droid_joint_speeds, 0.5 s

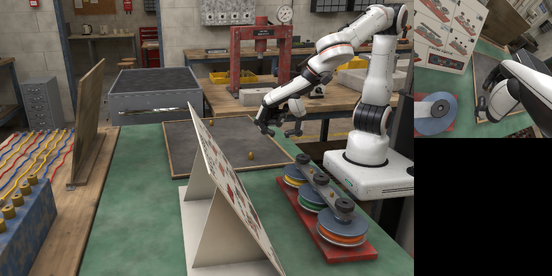R joints -38 -5 109 -58 76 56, 512 210 127, -2 0 -100, 89 -46 -1, 12, tips 24 42 153, 25 89 156, 9 62 104, -14 57 93, -30 56 84. Torso joints 347. Base. Camera 854 1090 501, -12 -92 -37, -99 14 -3

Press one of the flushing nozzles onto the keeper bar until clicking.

[0.62, -0.11, 0.33, 0.70, -1.00, -0.89, 0.90, 0.000, 0.001, 0.002, -0.002, 0.006, 0.002, 0.000, 0.000, 0.003, 0.000, 0.000, 0.000, 0.000, 0.000, 0.000, 0.000, 0.000, 0.000, 0.000]
